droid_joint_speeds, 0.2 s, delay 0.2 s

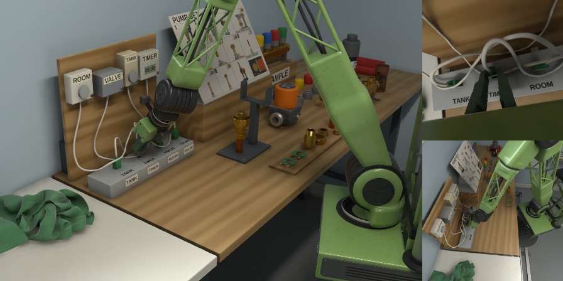R joints -7 25 134 56 -20 -30, 728 10 72, 55 -22 -80, -38 -93 0, 19. Torso joints 542. Base. Camera 211 1316 756, 20 -88 -42, -97 -24 3

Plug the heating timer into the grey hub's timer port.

[0.00, 0.04, 0.02, -0.13, -0.04, 0.14, 1.00, 0.000, 0.000, 0.000, 0.00]
